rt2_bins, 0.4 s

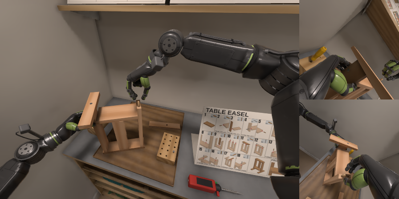R 488 -62 359, -1 0 -100, 47 88 -1, 18, tips 15 30 124, 24 63 125, 7 64 125, -10 40 66, -22 39 59. L 514 139 253, -1 -100 0, -100 1 -2, 53, tips 15 -14 124, 20 -82 125, 4 -82 125, -12 -82 122, -27 -77 109. Base. Head -13 38. Camera 107 -18 639, 77 -17 -61, -22 -98 0

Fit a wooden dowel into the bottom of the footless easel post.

0 123 128 132 134 138 122 206 128 128 128 128 128 128 128 128 128 128 128 128 128 128 128 128 128 128 128 128 128 153 128 128 128 128 128 128 128 128 128 128 128 128 128 128 128 128 128 128 128 128
